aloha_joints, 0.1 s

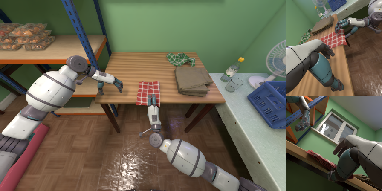R joints 34 32 -56 107 -94 -60 110, 633 -51 782, 95 4 -30, 30 1 95, 70, tips 21 13 153, 29 103 154, 5 103 155. L joints 59 44 -28 105 79 -81 -41, 669 219 856, 0 0 -100, -26 97 0, 104, tips 21 4 153, 30 -120 155, 6 -120 155. Torso joints 436. Base. Head 0 52. Camera 212 0 1384, 62 0 -78, 0 -100 0
[1.024, 0.774, -0.484, 1.826, 1.381, -1.421, -0.714, 0.87, 0.021, 0.004, 0.153, 0.030, -0.120, 0.155, 0.006, -0.120, 0.155, 0.585, 0.555, -0.982, 1.874, -1.646, -1.041, 1.920, 0.59, 0.021, 0.013, 0.153, 0.029, 0.103, 0.154, 0.005, 0.103, 0.155, 0.436, 0.000, 0.000, 0.000, 0.001, 0.899]

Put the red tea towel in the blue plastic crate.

[1.025, 0.774, -0.484, 1.826, 1.381, -1.421, -0.714, 0.87, 0.021, 0.004, 0.153, 0.030, -0.119, 0.155, 0.006, -0.119, 0.155, 0.580, 0.553, -0.968, 1.912, -1.623, -1.035, 1.872, 0.59, 0.021, 0.013, 0.153, 0.029, 0.104, 0.154, 0.006, 0.103, 0.155, 0.436, 0.000, 0.000, 0.000, 0.000, 0.899]
